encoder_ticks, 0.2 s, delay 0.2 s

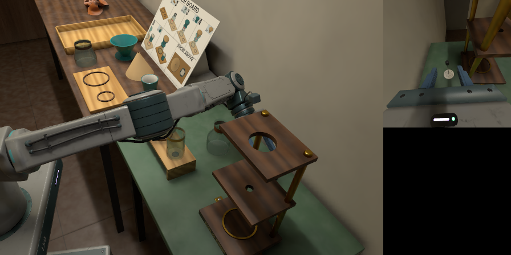R joints -3 77 54 53 72 -98 119, 763 105 866, 34 -77 -54, -92 -40 -1, 50. Torso joints 463. Base. Camera 421 -467 1507, 15 73 -67, 99 -16 5
2010,2921,2662,2655,2867,933,3402,50,463,0,0,2048

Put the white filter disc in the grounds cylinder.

2015,2927,2660,2652,2865,942,3400,50,463,0,0,2048
